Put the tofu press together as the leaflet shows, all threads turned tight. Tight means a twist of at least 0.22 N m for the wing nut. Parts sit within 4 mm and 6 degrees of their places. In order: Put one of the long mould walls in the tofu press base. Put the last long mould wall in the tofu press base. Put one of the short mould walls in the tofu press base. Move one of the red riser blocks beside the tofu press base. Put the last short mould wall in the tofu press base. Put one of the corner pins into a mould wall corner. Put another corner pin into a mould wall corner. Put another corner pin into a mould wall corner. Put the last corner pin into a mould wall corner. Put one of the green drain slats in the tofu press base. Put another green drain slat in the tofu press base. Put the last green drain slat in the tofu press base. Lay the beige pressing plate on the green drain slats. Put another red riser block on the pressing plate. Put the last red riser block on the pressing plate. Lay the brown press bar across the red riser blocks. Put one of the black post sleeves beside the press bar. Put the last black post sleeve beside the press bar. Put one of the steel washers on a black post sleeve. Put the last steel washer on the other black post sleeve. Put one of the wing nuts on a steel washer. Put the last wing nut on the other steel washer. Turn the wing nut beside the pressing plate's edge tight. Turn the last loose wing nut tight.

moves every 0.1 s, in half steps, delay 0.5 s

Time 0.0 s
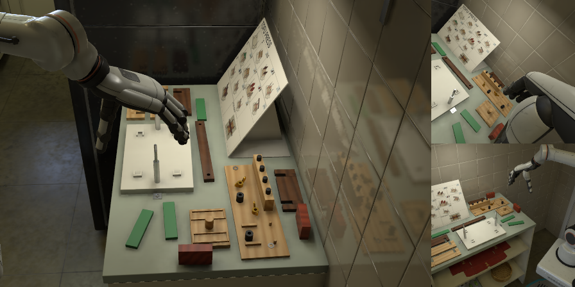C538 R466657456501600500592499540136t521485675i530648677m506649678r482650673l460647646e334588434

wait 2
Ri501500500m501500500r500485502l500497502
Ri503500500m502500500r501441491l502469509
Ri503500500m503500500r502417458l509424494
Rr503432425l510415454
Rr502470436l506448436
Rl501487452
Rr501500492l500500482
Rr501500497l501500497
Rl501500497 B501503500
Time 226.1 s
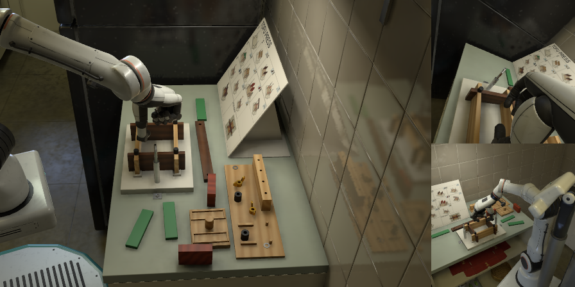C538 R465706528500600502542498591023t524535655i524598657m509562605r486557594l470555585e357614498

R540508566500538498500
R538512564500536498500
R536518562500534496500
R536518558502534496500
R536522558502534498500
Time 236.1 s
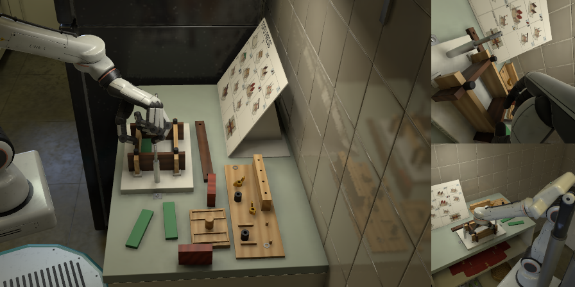C538 R459711518508584446599497510019t524538654i525595657m509562603r486557590l469557580e344616488

R549490410522514500500l501499501
R533508402520512498500l501499501
R519520398518510496500l501499501
R505528394518512496500
R497530396518512498500
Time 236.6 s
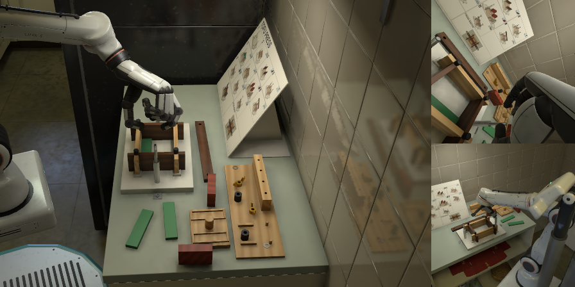C538 R468693508504589455600498505023t523536654i524598657m509562605r486557593l469557583e339617489

R487532398516510498500
R479536400516510496500
R469546406516512496500
R463554416516512496500
R456566426516512498500
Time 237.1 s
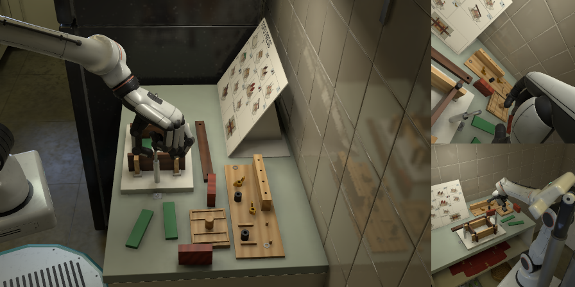C538 R474698482499596473600499493023t523535654i524598657m509562605r486557593l470555584e339616497

R456572438514510498500
R460576450512508498500
R466576462510506498500
R478564478504504498500
R490546490500502500500
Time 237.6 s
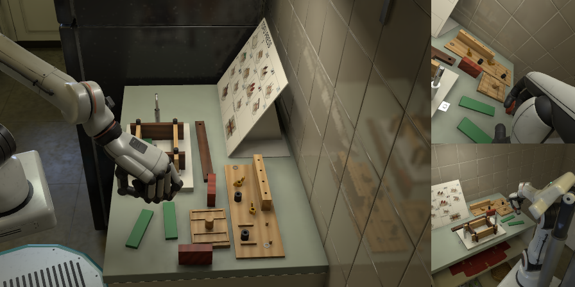C538 R467710457500600490599499483023t524535654i524598657m509562605r486557593l470555584e343616503

R496524498
hold
hold
hold
hold
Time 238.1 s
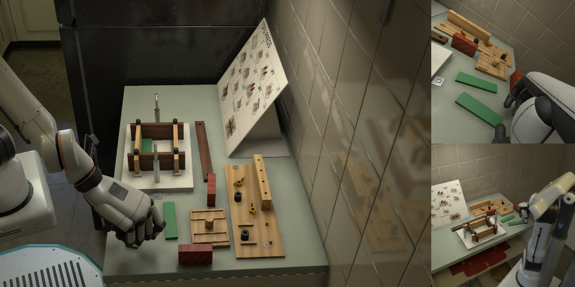C538 R459729447501600500597499478023t524535654i524598657m509562605r486557594l470555584e351615502

hold
R502500502
hold
hold
hold
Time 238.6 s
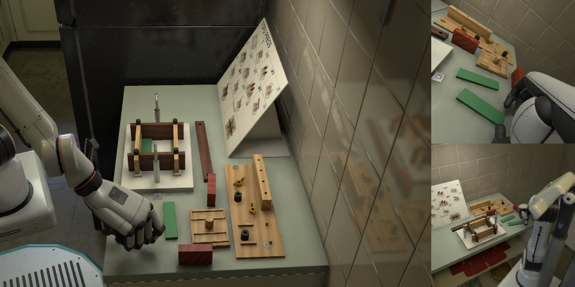C538 R459730447500600499597499478023t524535654i524598657m509562605r486557594l470555584e352615501

R500512502500502500500
R500524500
R498526500
R498518500
hold
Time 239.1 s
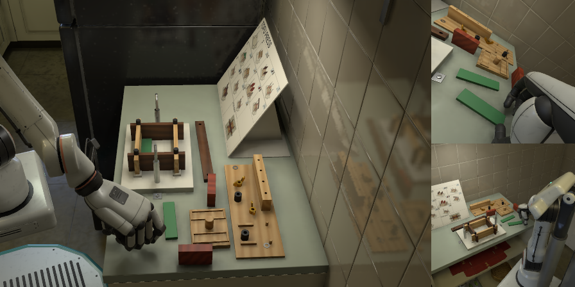C538 R459731447500600499597499478023t524535654i524598657m509562605r486557594l470555584e352615501

R500502500
hold
Rt501506500i501495500
hold
Ri500495500
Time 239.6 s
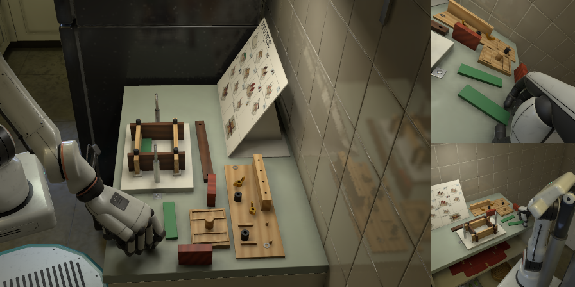C538 R459736447500600499597500477023t524535654i524598656m509562605r486557594l470555584e355614499

Ri500495500
Rt500501500
Rt500502500i501495500
Rt500504498i501495498m500500499r500501499l500501499
Rt501512495i502488494m500500495r500500496l500501497
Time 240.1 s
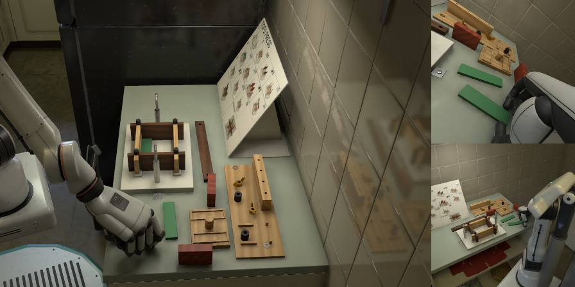C538 R459736447500600499597499477016t524541654i524593656m509562605r486557594l470555584e355614499

Rt502518492i503483491l501501496
Rm500500495r500500496l501501496
Rt502519493i504481492m500500496r500500496l501501497
Rm500500496r500501496l501501497
Ri503481491m500500496r500501496l500501497
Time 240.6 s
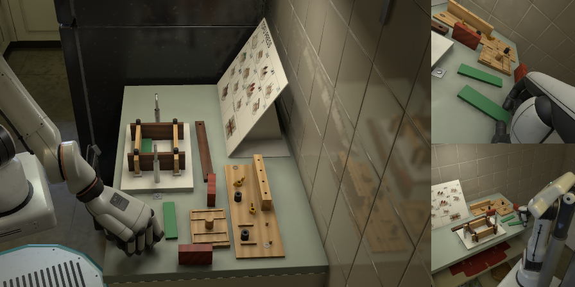C538 R459736447500600499597499477012t525542654i525589656m509562603r486557592l470556583e355614499

Rm500500496r500501496l500501497
Rt502519492m500500496r500501496l500501497
R500490504m500500496r500501496l500501497
R502470506
R514450520496498500500m500502498r499502498l500501498
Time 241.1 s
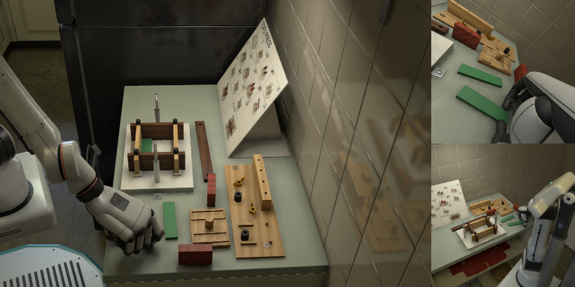C538 R459736447500600499597499477011t525543654i527588656m509562596r486557586l470558578e355614499

R530436542490494502500
R542432560486492504500
R548428566486492504500m500500499r500502499
R548426568486492504500
R548426568484492504500
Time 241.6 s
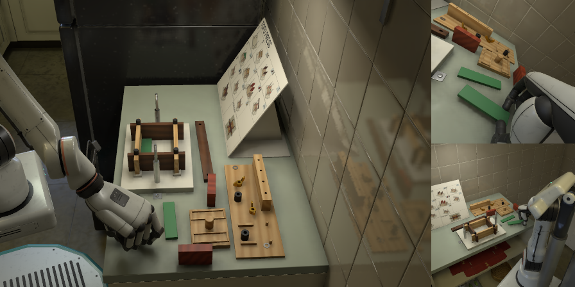C538 R460731448501600499597499477012t525542655i525588656m509562590r486558581l469559573e353614500

R548428568484492502500
R546428568486492502500
R538430574484490502500
R525434584482488502500
R507444592480488502500
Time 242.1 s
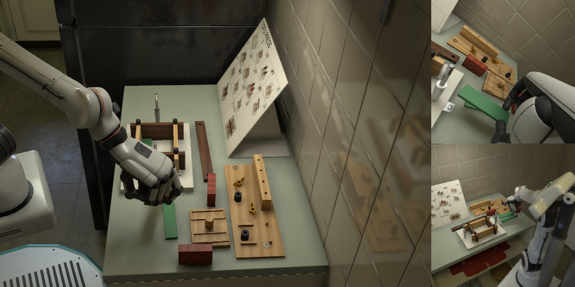C538 R471712464498599485599500484012t525542655i525588656m509564589r486561579l469560572e345615502

R487454598476488502500
R469468600476486502500
R457484602476486502500
R455510596476486502500
R465540588478488502500
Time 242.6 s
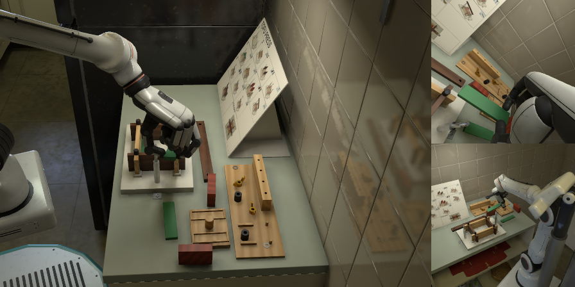C538 R481693485499595468600499493012t525542655i525588656m509564589r486561579l469560572e346615497

R484570568484492502500
R504590540492496502500
R514590516498498504500
R514568504
R508540500
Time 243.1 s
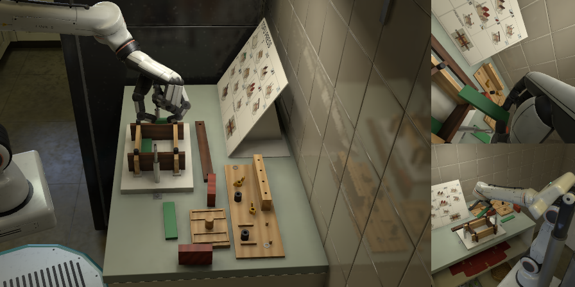C538 R472688511505585447600498505012t525542655i525588656m509564589r486561579l469560572e345615492

R502518498502498500500
hold
hold
hold
hold
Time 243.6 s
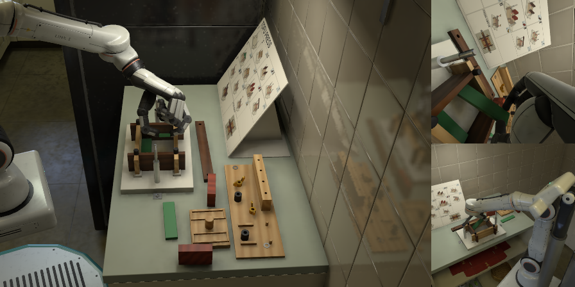C538 R473708519505581441600500508012t525542655i525588656m509564589r486561579l469560572e356614497

hold
R498500496
hold
hold
R500498498
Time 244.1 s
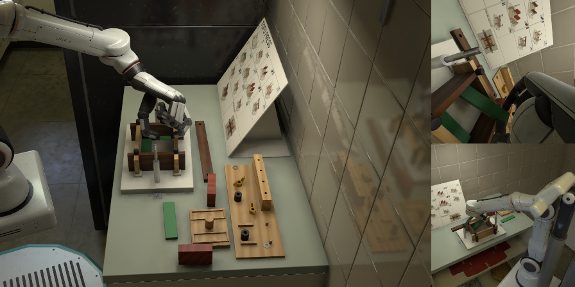C538 R474709519506581442600499509012t525542655i525588656m509564589r486561579l469560572e357614497

hold
hold
R504504500504498500500
R510510500508496500500
R508516498
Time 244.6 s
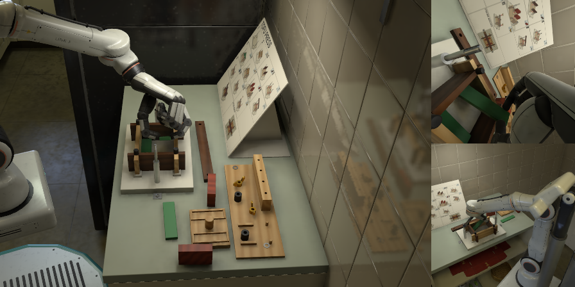C538 R473709519506581442600499509012t525542655i525588656m509564589r486561579l469560572e357614497

R506518498
R504514498502500500500
R502508498
R500504500
R500504500
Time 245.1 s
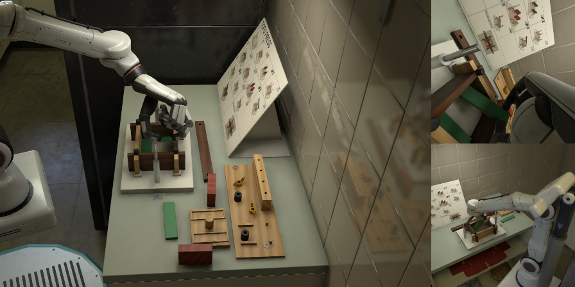C538 R475711519506583445599499510012t525542655i525588656m509564589r486561579l469560572e357614497

hold
hold
hold
Rt501510496i502490496
Rt499500500i500499500
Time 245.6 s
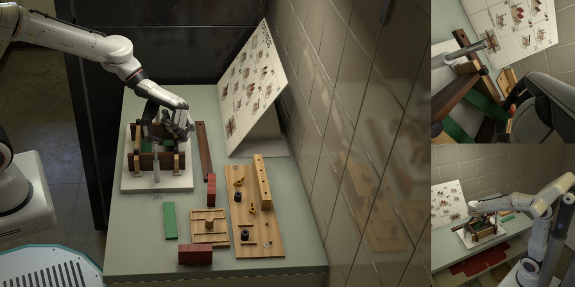C538 R476714519506584446599499510012t525542655i525588656m509564589r486561579l469560572e358614498

Rt500499500i500501500
Rt500498500i500502500
Rt500498500i500502500
Rt500497500i500503500
Ri499504500m500499504r500499502l500499502
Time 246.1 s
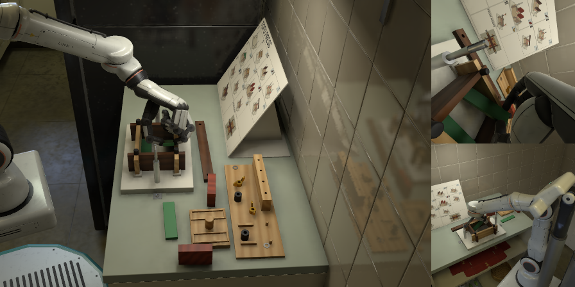C538 R476714519506584446599499510012t525542655i525588656m509564589r486561579l469560572e358614498

Rt499499500m500498509r500495505l501496504
Rm500497511r500497508l500498506
Rm500499510r500499505l501497505
Rm500501507r500500503l501499507
Rr500500503l501499506
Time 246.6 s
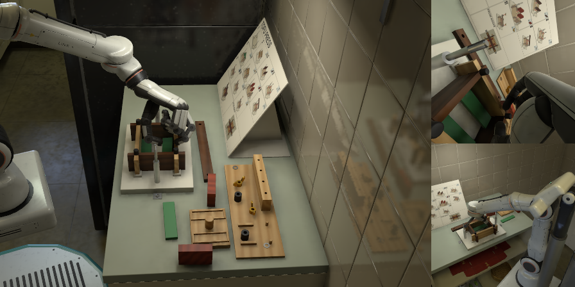C538 R476714519506584446599499510018t525538655i525592657m509564589r486561579l469560572e358614498

Rm500501502l500501504
Rr500500503l500500502
Rm500500501r500500503
R496490498r500500503
R492470496r500500503
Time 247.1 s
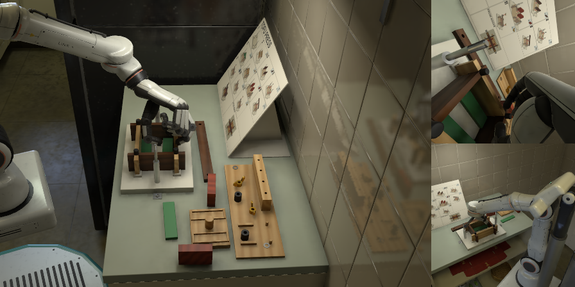C538 R476714519506584446599499510019t524538655i524595657m509562604r486557588l470555581e358614498

R488448488502502500500t499495500i499505500
R482434472508504502500t496490507i498511507l501500500
R482444448516508506500t495488515i498515518
R486474426522514508500t498488518i498514519
R491504412528516508500t502491513
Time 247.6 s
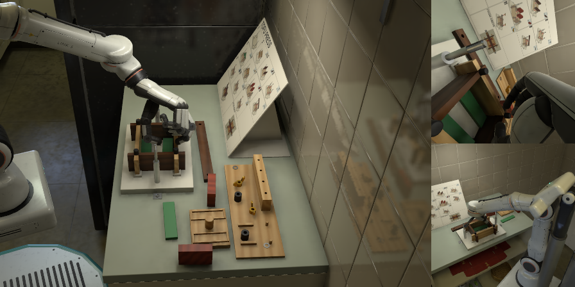C538 R475713519506584445599499510019t524538655i524595657m509562605r486557593l469555584e358614498

R495520408530516506500t502495507
R495526410528516504500
R495528410528516504500t502499500
R495528410528518502500t501499500
R495530410528518500500t499499500
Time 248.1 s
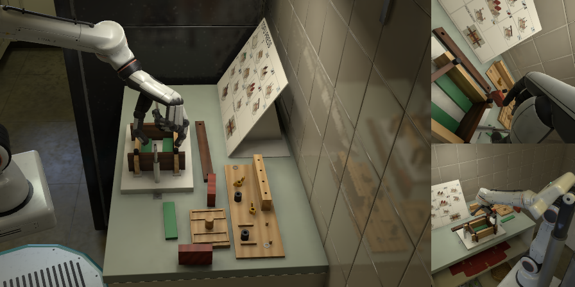C538 R471702506499590457600503503044t520522672i521614676m509562605r486557594l470555584e346615493

R495536414526516500500
R494544422524514500500
R496544446516510500500
R498542472508504500500
R498530492
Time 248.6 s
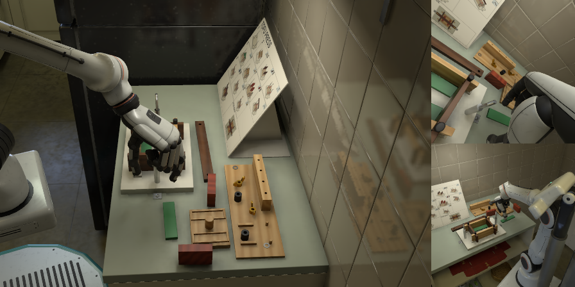C538 R470709483490598485599508489048t523519677i521614678m509562605r486557594l470555584e343615498

R498514500
hold
hold
hold
hold
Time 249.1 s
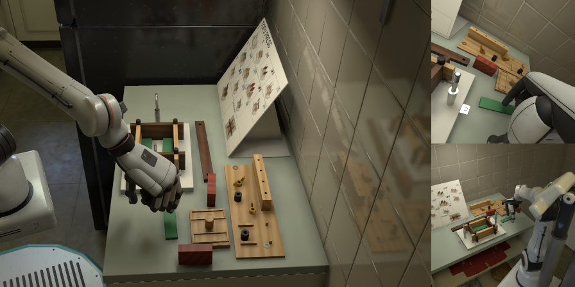C538 R469721469488599503598512483048t521518677i521614678m509562605r486557594l470555584e352614499

hold
R500500502
hold
hold
hold
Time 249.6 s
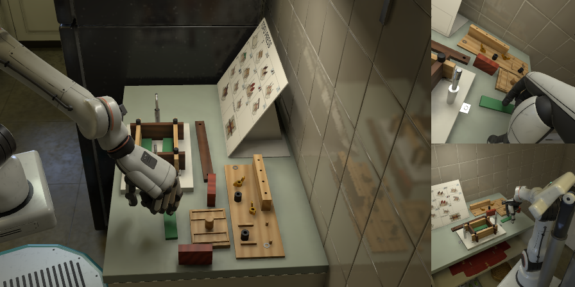C538 R469722469489599502598511483048t521518677i521614678m509562605r486557594l470555584e352614499

R498512500500502500500
R498524500
R498524500
R498516500
R490508502
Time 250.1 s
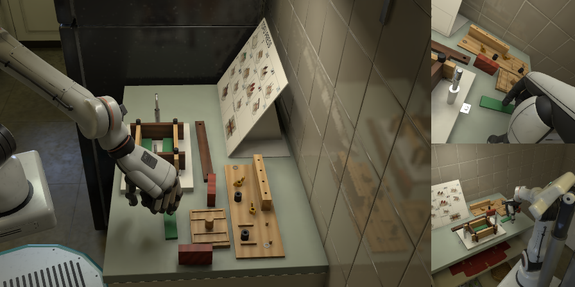C538 R469722469489599502598511483048t521518677i521614678m509562605r486557594l470555584e352614499

R478508506
R466508508
R460508510
R462506510i501497501
R468506508
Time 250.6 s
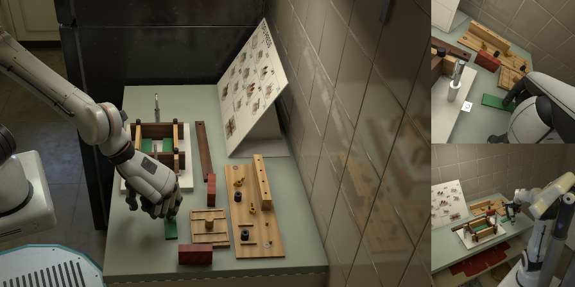C538 R469726469489599502598511482048t521518677i521614678m509562605r486557594l470555584e354614499

R480506504i501496500
R490508502
Ri501496500
hold
R496506500t500502499i500496498
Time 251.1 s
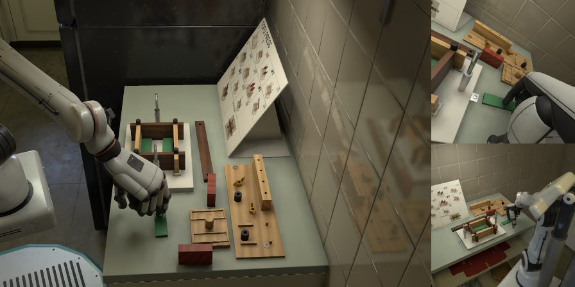C538 R461726471491600502598509482049t521518677i521616678m509562605r486557594l470555584e346615502

R502500494500496502500t501506494i500491488
R512494484500490500500t501510485i502488478
R528496468500480496500t501509482i502491482
R536506456500474492500t500502492i501498491
R542512450500470488500t501504492i500498499
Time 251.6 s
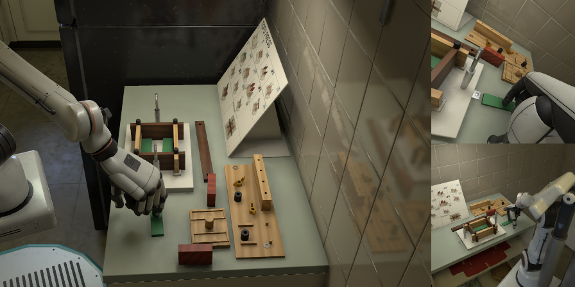C538 R459726471491600502598510482048t521518677i522614678m509562605r486557594l470555584e344615502

R542512448500470486500t501507495i500498500
R534516458500478490500t501513493i501493498m500500497r500500497l500500498
R522518472500486492500t500500499i500499500m499500500r499500500l500500501
R510512488t500500499i500497499r499500500l501500500
R502504496t500496501i499502501m500500502r500500501l500500501
